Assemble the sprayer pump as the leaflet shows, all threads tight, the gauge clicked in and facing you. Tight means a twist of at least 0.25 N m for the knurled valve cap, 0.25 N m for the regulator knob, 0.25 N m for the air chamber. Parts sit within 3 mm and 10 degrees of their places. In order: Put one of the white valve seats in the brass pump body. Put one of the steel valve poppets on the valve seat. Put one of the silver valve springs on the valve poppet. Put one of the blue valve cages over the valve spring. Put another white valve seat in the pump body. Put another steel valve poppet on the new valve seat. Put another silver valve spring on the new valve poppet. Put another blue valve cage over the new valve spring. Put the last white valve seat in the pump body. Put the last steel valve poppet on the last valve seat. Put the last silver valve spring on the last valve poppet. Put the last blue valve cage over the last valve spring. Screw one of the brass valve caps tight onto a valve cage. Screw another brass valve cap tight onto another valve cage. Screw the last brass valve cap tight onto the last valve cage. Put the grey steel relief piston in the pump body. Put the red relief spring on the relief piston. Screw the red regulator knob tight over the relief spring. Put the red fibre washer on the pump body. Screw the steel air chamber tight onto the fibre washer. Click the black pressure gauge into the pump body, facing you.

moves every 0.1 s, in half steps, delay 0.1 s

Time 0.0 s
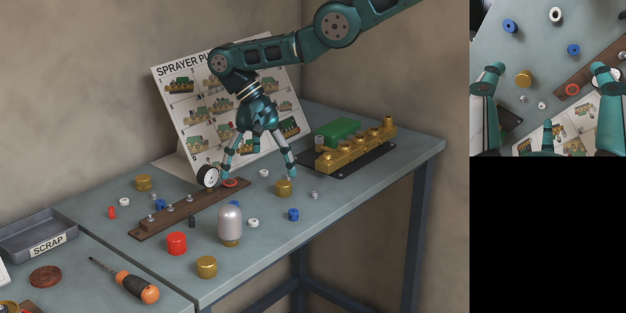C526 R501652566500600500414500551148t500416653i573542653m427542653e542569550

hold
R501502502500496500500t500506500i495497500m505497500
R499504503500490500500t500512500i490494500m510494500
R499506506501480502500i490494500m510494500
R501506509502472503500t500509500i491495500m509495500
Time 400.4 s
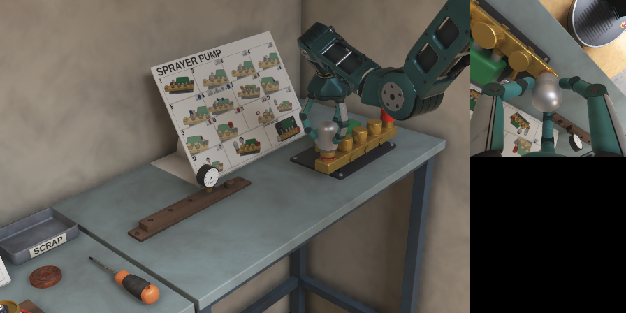C526 R543643585501600499463499407048t500465652i526515652m472516652e571596513

R500500500502394501500m499500500
R502498501502434501500i500500501m501500500
R499498502500484503500t500504499i495497499m507496498
R498502499500544503500t500510497i487493495m514492495
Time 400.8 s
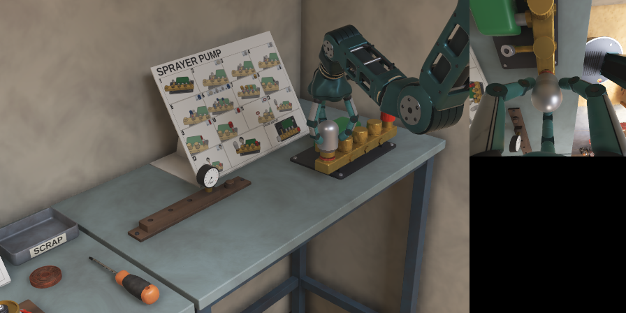C526 R544643586501600500523500403045t500468653i526515653m473516653e576598510

R498502499499592502500t500515494i481489491m520489491
R497500500500612500500t500513495i483490492m517490492
R499500502501616498500t500512496i485491494m515491494
R499500502500616500500t500511496i486492494
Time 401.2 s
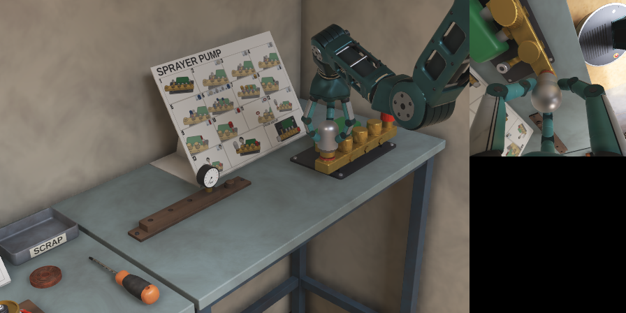C526 R543643585500600500459500409040t500470652i524514652m475514652e569594515

R499500502498618499500t500508498i489494496m511493496
R499500502498618499500t500503499i496498499m504498499
R502500501500600497500t500499500i501500500m499500500
R502500501498520499500t500499500
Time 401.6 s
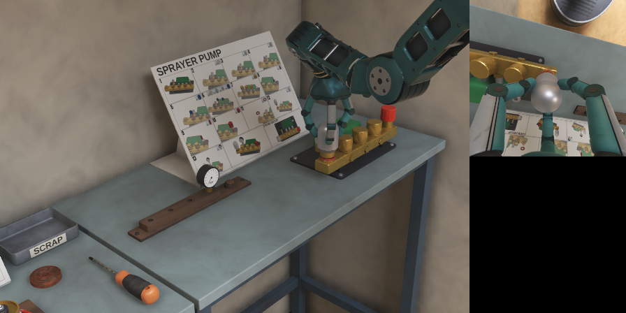C526 R543643586499600501404500472042t500470652i524514652m475515652e561584526

R502500501498434499500t500498500i501501500m499501500
R501500498500392500500t500498500i501501500m498501500
R503498497500384500500t500497500i502501500m497502500
R503500497500384500500
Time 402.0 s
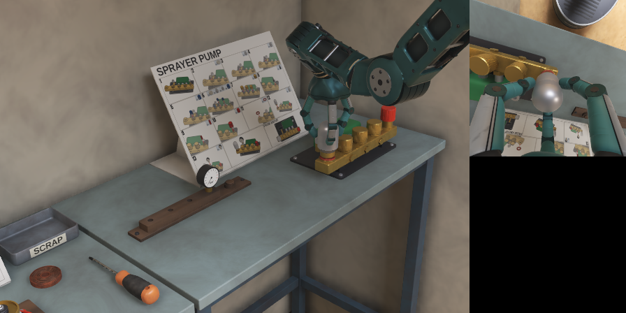C526 R543643586500600500427500431046t500467652i526515652m473515652e567592517

R500502500500384500500t500502500i498499500m502499500
R500502500500386500500t500504500
R502500501502394501500t500504500m503498500
R502498501502434501500t500501500m501500500
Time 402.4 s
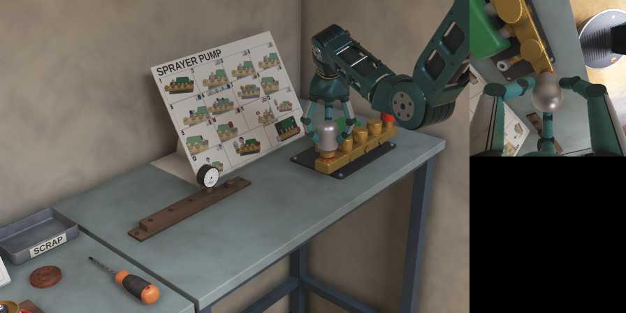C526 R543643586501600499505499400046t500468652i527515653m474515652e575598510

R502500501502486501500t500505499i491495497m507496498
R501502498499546502500t500510496i485492494m514492494
R500502497499590502500t500513495i482490492m518490492
R498500499500610500500
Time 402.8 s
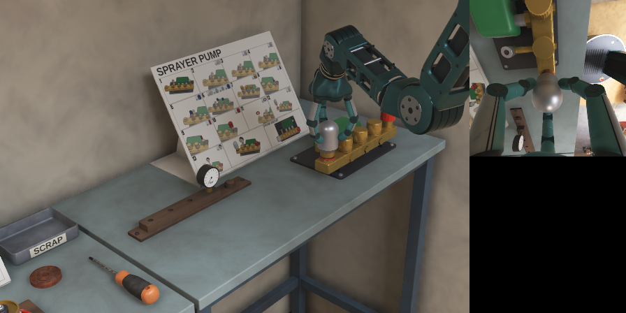C526 R544643586500600500500500400041t500470652i524514652m475515652e573597511

R498500499498616499500i484491493
R498500499498618499500
R500500500500618497500
R500500500500616497500
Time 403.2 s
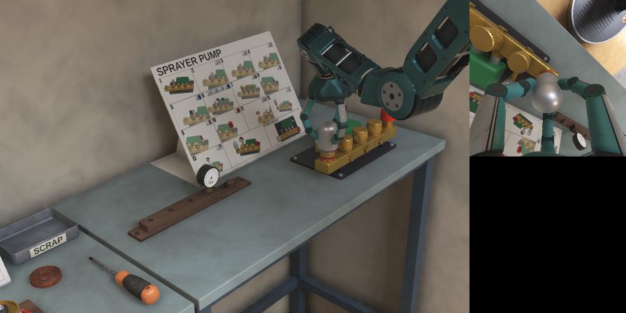C526 R543644586499600500424499436041t500470651i524514652m475514652e564589520

R500500500498608499500
R502498501498568499500
hold
hold
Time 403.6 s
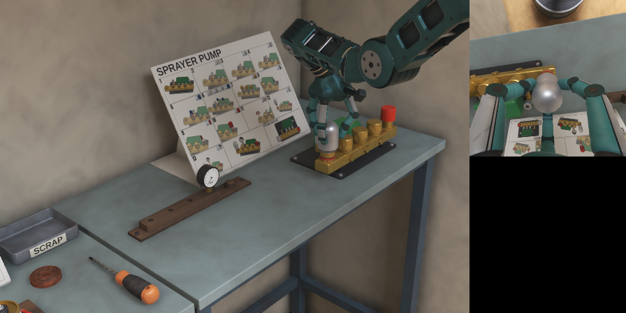C526 R543644586500600500400500493041t500470651i524514652m475514652e560581528

R501498498
hold
Rt500509497i488493495m512492495
Rt500503499i496498499m504497499
R501498498500492500500t500499500i501500500m499500500
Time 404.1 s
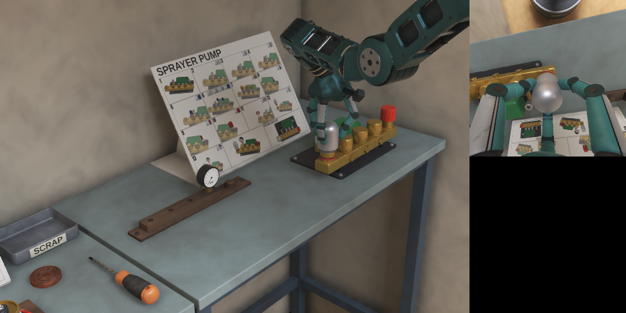C526 R543644586500600500400500492041t500470652i524514652m475515652e560581528

R500500500500452500500t500499500m499501500
R500500500500408500500t500498500i501501500m499501500
R501500498502388501500t500498500i502501500m498501500
R501500498502384501500t500498500
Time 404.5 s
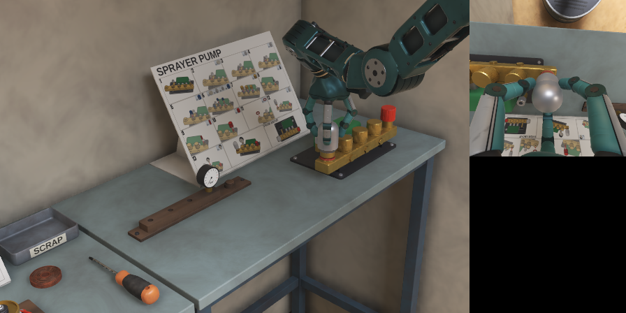C526 R543643586500600499414499449046t500468652i526515652m473516652e565590520

R501500498500386500500
R501500498500386500500t500501501i498499500m502499500
R502500501502384501500t500503501m503498500
R502500501502394501500t500504500
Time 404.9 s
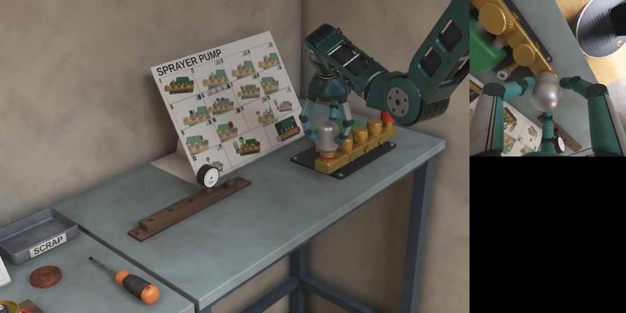C526 R543643585500600499484499401047t500467652i527515652m472516652e573597511

R502500501502434501500t500502499i497499499m502499499
R500500500502486501500t500506498i491495497m508495497
R500502497500546500500t500511496i484491493m515491493
R498502499500592500500t500513495i482490492m518490492
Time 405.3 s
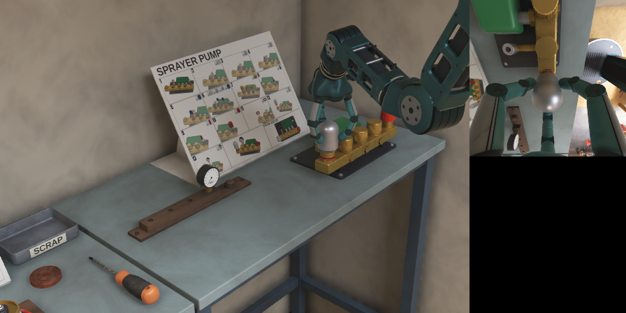C526 R543643586500600500517500402042t500469652i525514652m475515652e575598510

R500500500500612500500
R500500500500614500500m516491493
R500500500498616499500
R500500500498616499500t500509497i488493495m512493495
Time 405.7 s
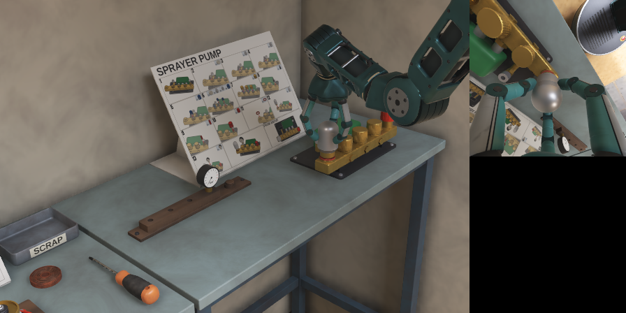C526 R543644586499600500440500420041t500470652i524514651m475514651e567592517

R500500500500616500500t500503499i496498499m504497499
R500498500500600500500t500499500i501500500m499500500
R503498500498518499500t500499500
R501500498498432499500t500498500i501501500m499501500
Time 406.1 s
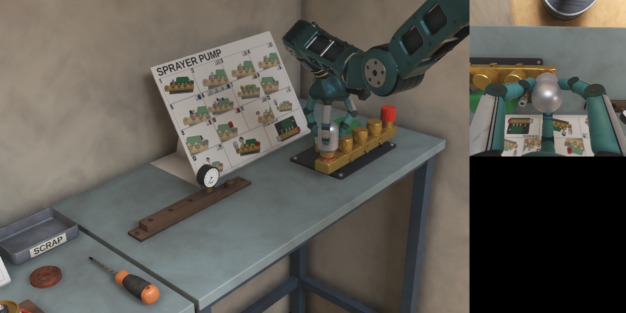C526 R543643586500600500402500482044t500469652i525515652m474515652e561584526

R501500498500392500500t500498500i501501500m498501500
R501498498502384501500t500498500
R500498500502382501500
R500500500502384501500t500501501i498499501m501499501
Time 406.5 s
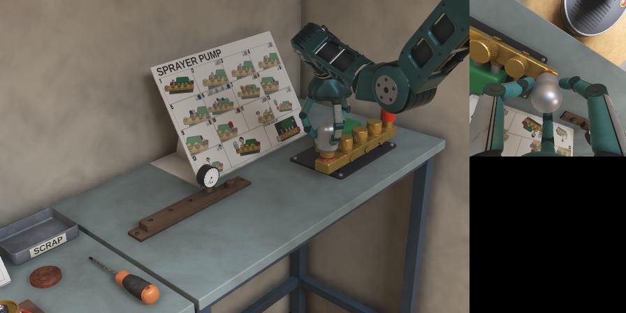C526 R543643585500600499444499417048t500466652i527515652m472516652e569594515

R502502501502384501500t500500501i499500500m500500501
R500500503502392501500t500504499i494497498m505497498
R500498503502434501500t500510497i487493495m513493495
R502498501502486501500t500504500i501500500m502499500
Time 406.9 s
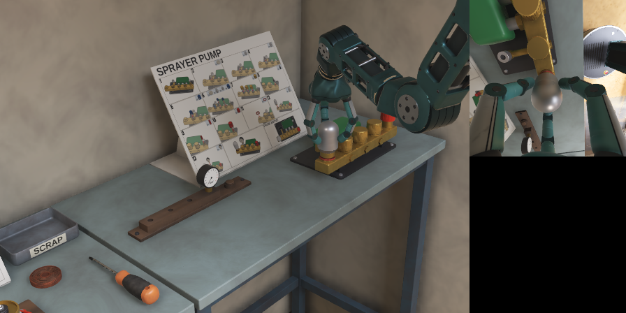C526 R543644586501600499520499402044t500468652i525514652m474515652e576598510

R500500500502546501500t500503499i495497498m505497499
R498500499500592500500t500508497i488493495m512493496
R497502500500612500500t500513495i483490492m518490492
R499500502500614500500i484491493
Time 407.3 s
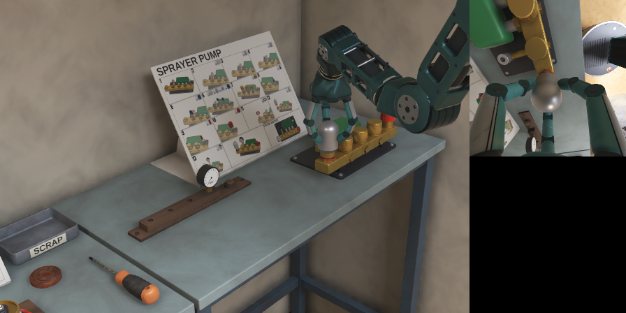C526 R543644585500600500479500402041t500469652i523513651m476514652e571596513

R499500502500616500500m516491493
R500500503498616499500t500510497i488493495m512493495
R502500501498616499500t500503499i496498499m504498499
R502500501500600497500t500499500i501500500m499500500
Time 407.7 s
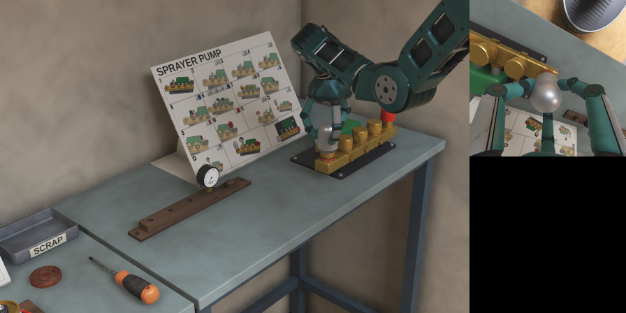C526 R543644585499600500412499453040t500470652i523513651m476514652e563587523

R502500501498520499500t500498500i501501500
R503500500497432500500t500498500i501501500m499501500
R503500497498392499500t500498500i501501500m498501500
R503498497500384500500t500498500m498501500
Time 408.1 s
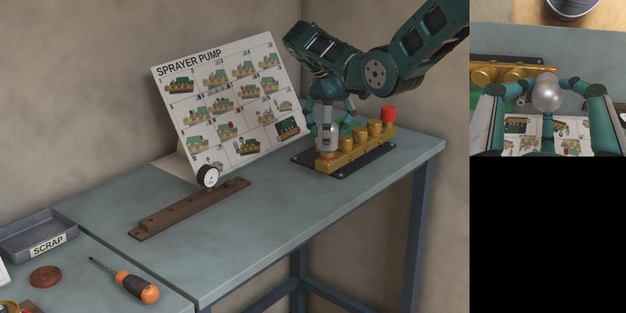C526 R543644586500600499414499449045t500467652i526515652m474515652e565590520

R501500498500384500500t500499500i500500499m498501500
R502502501502384501500t500502501i499499501m502499501
R500502500500384503500t500504501m499500501
R500500500502394501500
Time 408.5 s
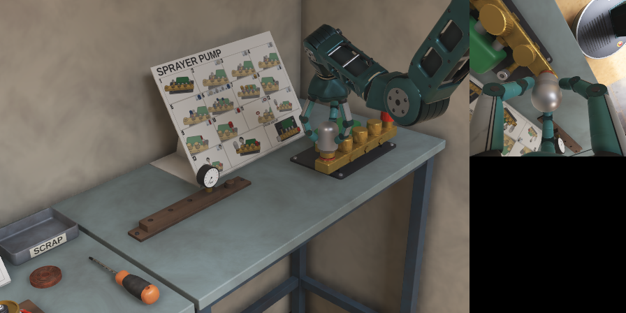C526 R543644586501600499484499401046t500467652i526515652m473516652e573597511

R502498501502434501500t500501499i499499499m502499499
R500500500500484503500t500505498i492495497m510494497
R498502499499546502500t500510496i486492494m516491494
R498502499500592500500t500513496i484490493m517490493
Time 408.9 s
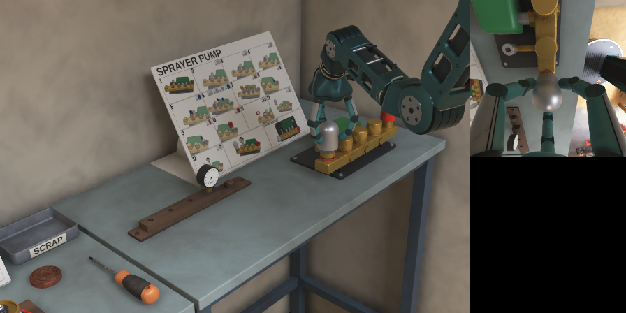C526 R544644586500600500518500402042t500469652i524514652m475515652e575598510

R497502500500612500500
R497500500500616500500t500512496
R499500502498616499500t500511496
R499500502498616499500i486492494m515491493
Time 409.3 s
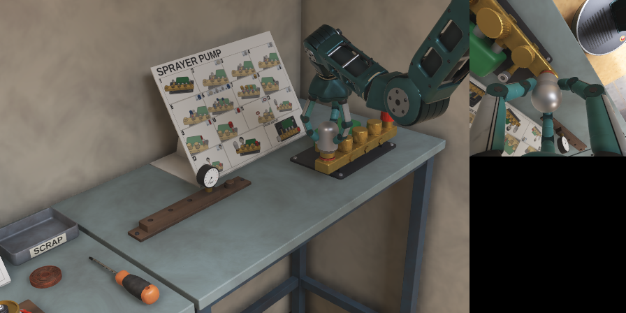C526 R543644585499600500440499420040t500470652i524514652m475514652e567592517

R499500502500616497500t500510496i487492494
R500500500500610497500
R502500501498570499500
Rt500511496i486491493
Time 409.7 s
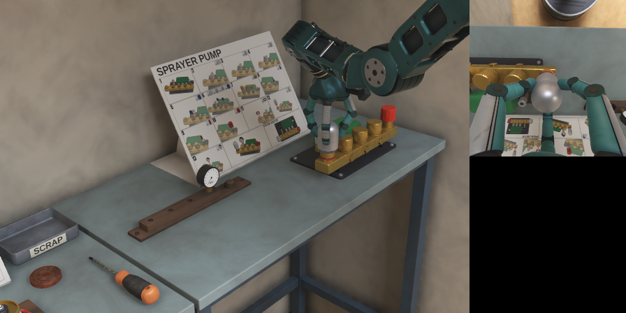C526 R543644586500600501401500488040t500470652i524514652m475514652e560582528

R503498500
R503498500500500500500t500512496i485491493m516490493
hold
Rt500509497i489493495m513493495
Rt500503499i496498499m504497499
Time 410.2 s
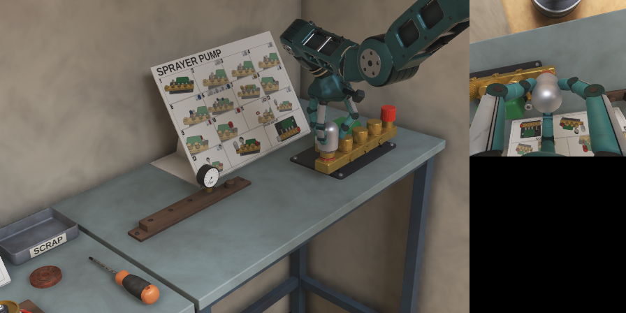C526 R543644586500600500400500492040t500470652i524514651m475514652e560582528

R503500500500492500500t500499500i501500500m499500500
R502500501500452500500t500499500m499501500
R500500500500408500500t500498500i501501500m499501500
R501500498500388500500t500498500i501501500m498501500
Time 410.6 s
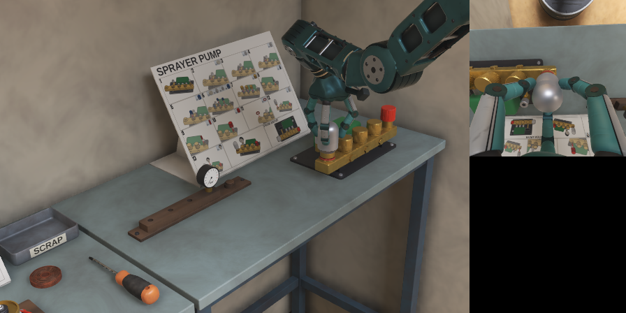C526 R543644586500600500409500458045t500468652i526515652m474515652e563587523

R501500498500386500500t500498500i502501500m498501500
R501500498500386500500
R501502498500386500500t500501500i498499500m502499500
R501502498500384500500t500503500m503498500
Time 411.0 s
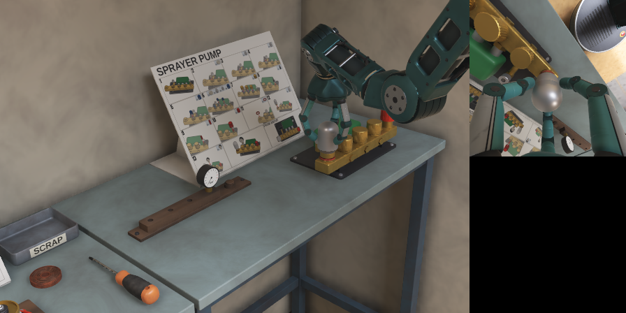C526 R543644585500600499473499404048t500467652i527516652m472516652e571596513

R500500500502392501500
R502498501502434501500t500502500i497499499m503498499
R502500501502486501500t500506498i490494496m509495496
R500502500500546500500t500511496i484491493m516491493
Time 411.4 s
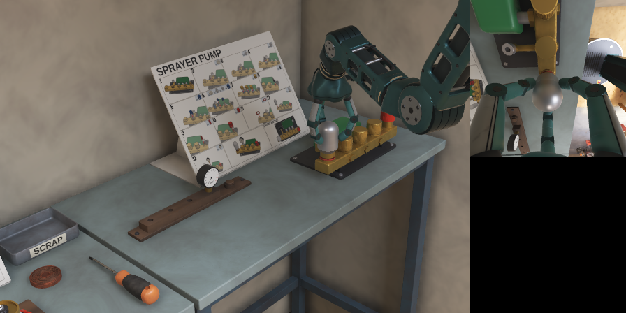C526 R543644586500600500522500402043t500469652i525514652m474515652e576598510

R498502499499592502500t500512496i484491493m517490492
R498500499500610500500
R500500500500616500500
R500500500500618500500
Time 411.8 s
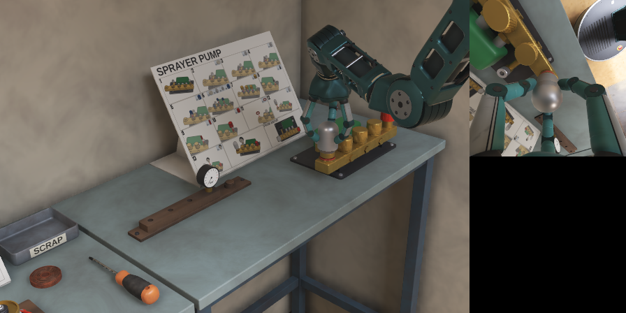C526 R543644586499600500449499414041t500470651i524514651m475514652e569594515

R500500500498616499500t500508497i489494495m513493495
R500500500498616499500t500503499i496498499m504497499
R500500500500600497500t500499500i501500500m499500500
R500500500500518497500t500499500i501501500
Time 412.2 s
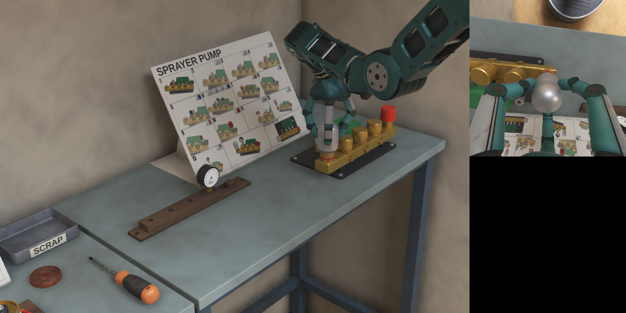C526 R543644586500600500402500480043t500469651i525514651m474515652e561584526

R500500500500432500500t500498500i501501500m499501500
R501500498499392502500t500498500i501501500m498501500
R501498498500384500500t500498500
R501498498502384501500t500499500
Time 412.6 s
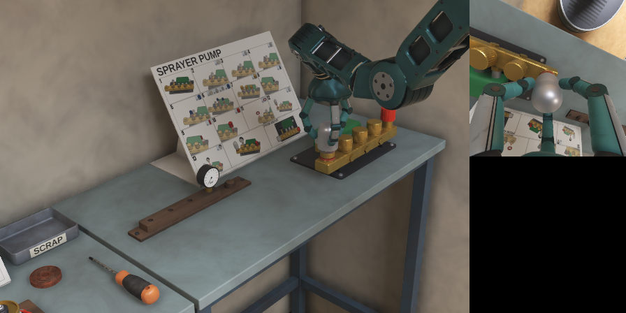C526 R543644585500600499435499424047t500467652i526515652m472516652e567592517

R500500500502384501500t500501501i499500501m502499501
R502500501502384501500t500503501i498499501
R502500501502394501500
R502500501502434501500t500502500i498499500m503498499
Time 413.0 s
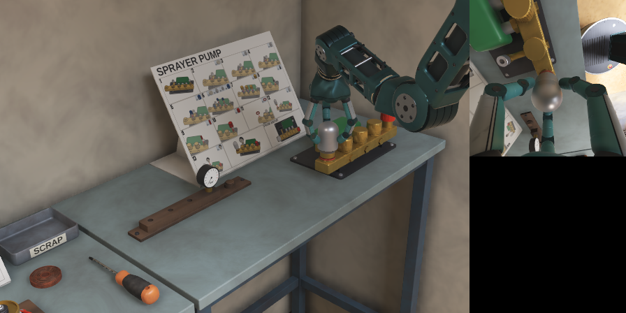C526 R543644585500600500514499401045t500468653i526515653m474515653e575598510

R500500500502486501500t500507497i491495496m510494496
R500500500500546500500t500512496i484491493m516491493
R500500500500590500500t500512496i484491493m517490493
R500500500500610500500t500513496i484491493m517490493
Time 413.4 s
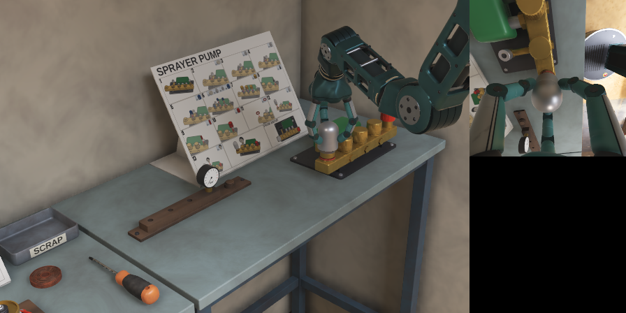C526 R543644586500600500489500401041t500470652i524514652m475514652e573597511

R500500500500616500500i484491493
R500500500500616500500
R500500500500616500500t500509497i488493495m512493495
R500500500498616499500t500503499i496498499m504497499
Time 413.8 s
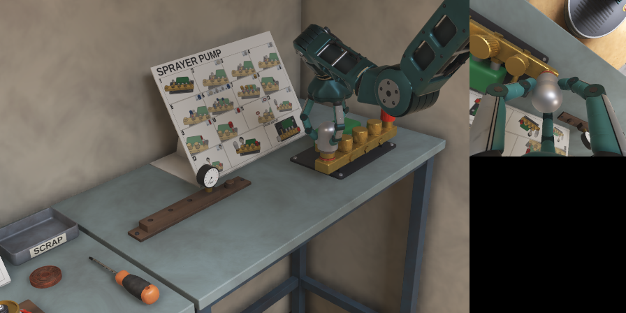C526 R543644586499600500417500444041t500470652i524514652m475514652e565590520

R500498500498600499500t500499500i501500500m499500500
R503498500498518499500t500499500i501501500
R501500498500432500500t500498500i501501500m499501500
R500500497500392500500t500497500i501501500m498501500
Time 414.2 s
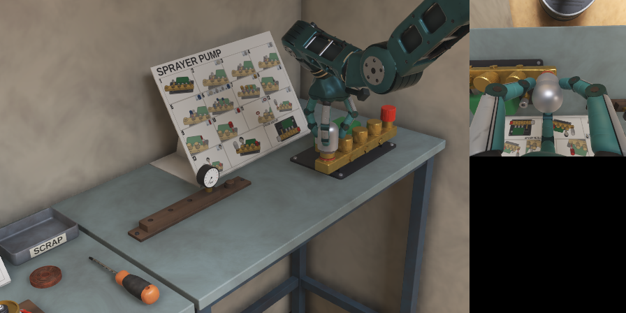C526 R543644586500600500409500459046t500468652i527515652m473516653e563587523

R501498498500384500500t500496500i502501500m498501500
R502498501502384501500t500498500
R500500503502384501500t500503500i498499500m503498500
R499502502502384501500
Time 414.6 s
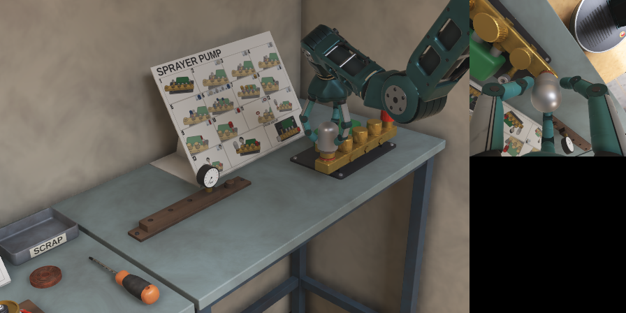C526 R543644585501600499473499404049t500465652i528516652m472516653e571596513

R500500500502394501500t500504500
R502498501502434501500t500501500m502499499
R502498501502484501500t500504499i494497498m507496497
R500500500499544502500t500509497i487493495m514492494
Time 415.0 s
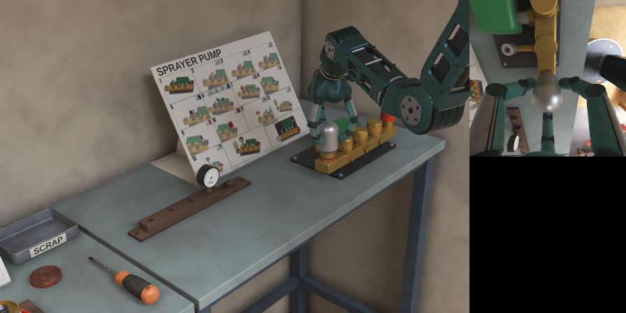C526 R544644586501600500522500402044t500468652i525515652m474515652e576598510

R498500499499592502500t500514495i483490492m519489492
R497500500500612500500i485491493
R499500502501616498500m517490492
R499500502501616498500i486492494m516490493
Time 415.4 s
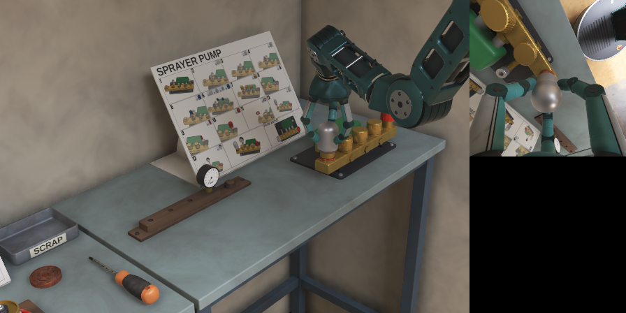C526 R543644585499600500449499414040t500470652i523513651m476514652e569594515

R500500503500616500500
R502500501498616499500t500512496i487492494m516490493
R502498501498608499500
R503498500498568499500
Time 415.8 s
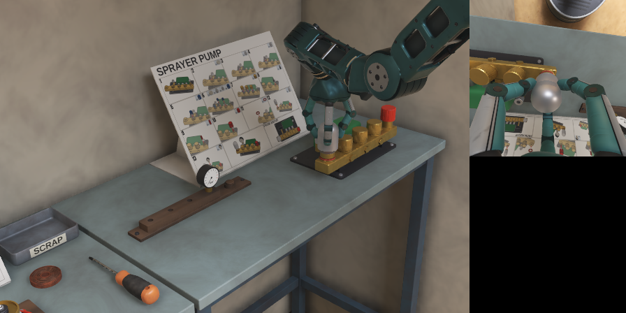C526 R543644586499600501402500482040t500470652i523513651m476514652e561584526

R503498500498526499500
hold
Rm515490493
Rt500509497i490494496m511492495
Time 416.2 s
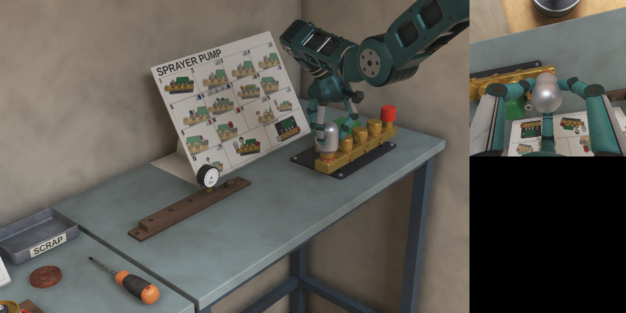C526 R543644586500600501400500493040t500470652i523513651m476514652e560581528

Rt500503499i497498499m504497499
R503498500498490499500t500499500i501500500m499500500
R503500500500450500500t500499500
R503500500499408502500t500498500i501501500m499501500
R503500497499388502500t500498500i501501500m498501500
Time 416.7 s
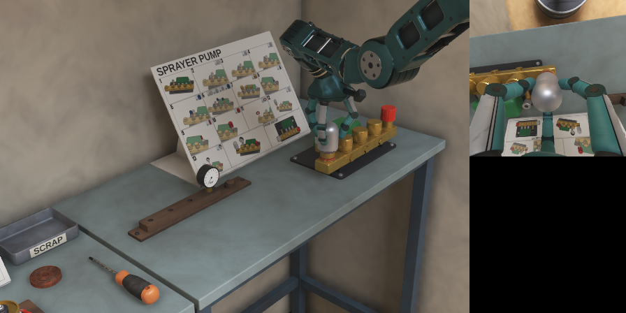C526 R543644586500600500405500468044t500468652i526515652m474515652e563587523

R501500498500384500500t500497500i502501500m497502500
R501502498501384498500
R500502500502384501500t500502501i499499501m502499500
R500500500500384503500t500504500
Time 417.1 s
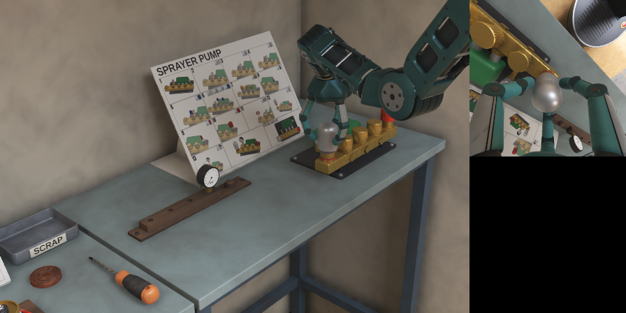C526 R543644585501600499463500407049t500465652i527516652m472516652e571596512

R502498501502394501500t500504500m503498500
R502500501502434501500i497498499m503498499
R500500500502486501500t500507498i489494496m510494496
R498502499499546502500t500513495i483490492m517490492
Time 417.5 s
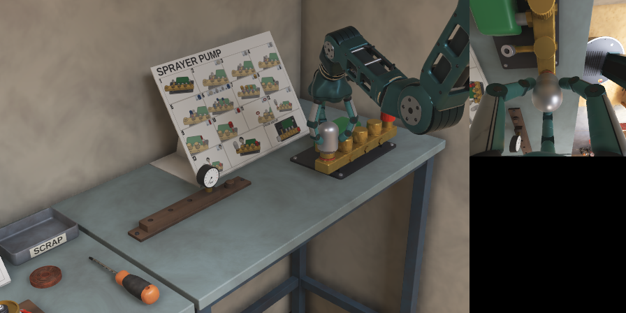C526 R544644586500600500523500403044t500469652i525515653m474515652e576598510

R498502499499592502500t500514495i482490492m518489492
R498500499500610500500t500512496i484491493m516490493
R498500499500616500500t500512496
R499500502498618499500i485491493
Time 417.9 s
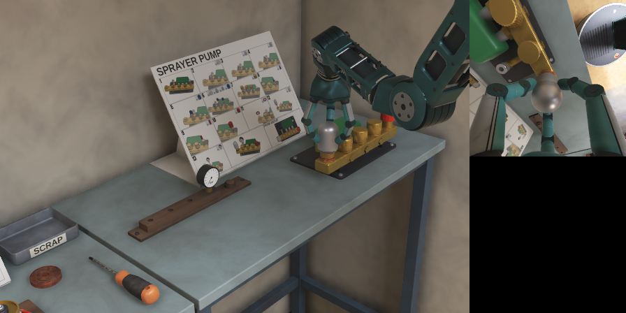C526 R543644585499600500459500409040t500470652i524514652m475514652e569594514

R499500502498616499500t500509497i489493495m512493495
R499500502500616497500t500503499i496498499m504497499
R500500500500600497500t500499500i501500500m499500500
R502500501498520499500t500499500
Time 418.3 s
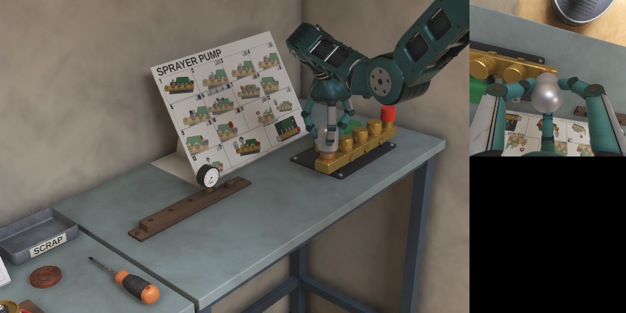C526 R543644586500600501404500472042t500470652i524514652m475514652e561584526

R502500501497434500500t500498500i501501500m499501500
R501500498499394502500t500498500i501501500m498501500
R503498497500384500500t500497500i502501500m497502500
R501500498501384498500t500498500
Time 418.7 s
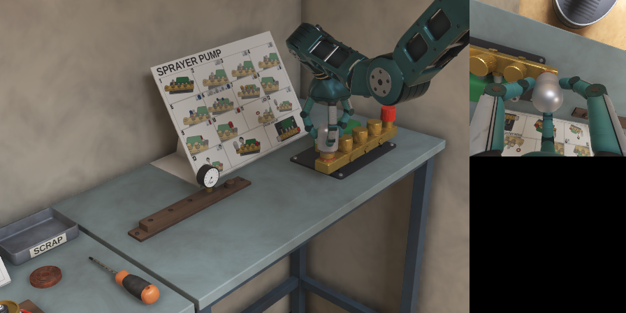C526 R543644586499600499427499432046t500467652i526515652m473515652e567592517

R500500500500386500500t500502500i498499500m502499500
R500502500500384500500t500504500
R502500501502392501500
R502500501502434501500t500499500m501500500
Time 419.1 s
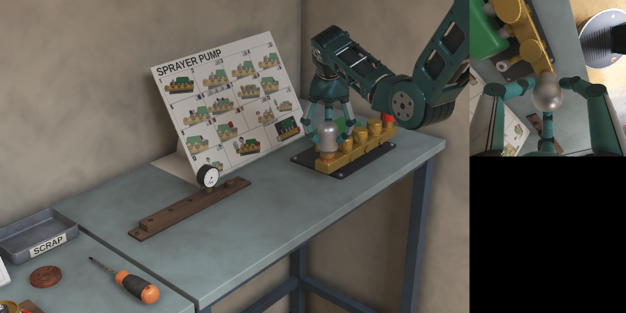C526 R543644586501600499505499400046t500468652i527515653m474515652e575598510

R502500501502486501500t500507498i488493496m510494497
R501502498499546502500t500515494i479488490m520489491
R500502497499592502500t500520492i474485486m526485486
R498500499500612500500t500518493i477487487m524486487
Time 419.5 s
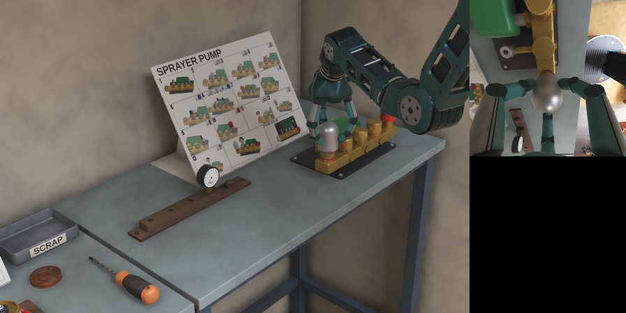C526 R544644586500600500500500400041t500470651i524514652m475514652e573597511

R498500499500616500500t500516494i479488489m522487489
R498500499500616500500t500515495m521488490
R500500500500616497500t500511496i484491493m516491493
R499500502498616499500t500504499i495497498m506497498
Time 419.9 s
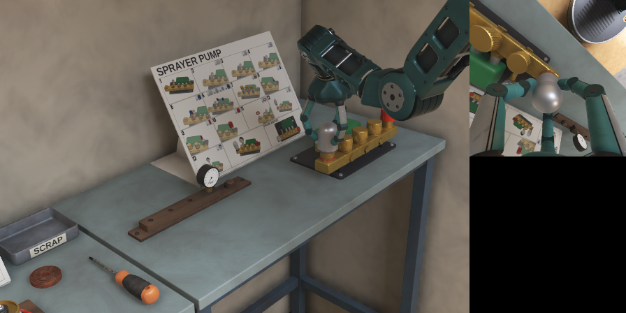C526 R543644586499600500424499435040t500471651i523514651m475514652e565590520

R500500500498600499500t500499500i501500500m499500500
R500498500498520499500t500499500
R500500500498432499500t500498500i501501500m499501500
R501500498500392500500t500498500i501501500m498501500
